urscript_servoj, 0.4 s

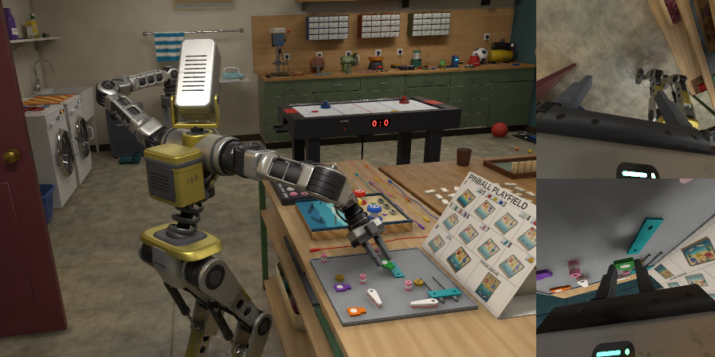R joints 84 99 -117 119 -143 87 -37, 243 -579 59, -7 -69 -72, 95 -27 16, 31. L joints 21 124 -7 104 125 -97 8, 293 448 359, 0 0 -100, 0 -100 0, 110. Torso joints 366. Base. Camera -912 -1145 748, 71 63 -32, 65 -76 -3
servoj([1.4675, 1.7269, -2.0361, 2.0722, -2.4971, 1.5233, -0.6376]) # right
rq_move(184) # right
servoj([0.3641, 2.1688, -0.1240, 1.8154, 2.1855, -1.6942, 0.1336]) # left
rq_move(0) # left
set_torso([0.366])
set_base([0.000, 0.000, 0.0000])

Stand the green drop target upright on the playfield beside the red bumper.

servoj([1.5047, 1.5682, -1.9728, 2.0610, -2.4350, 1.5826, -0.2998]) # right
rq_move(207) # right
set_base([0.000, 0.000, 0.0001])
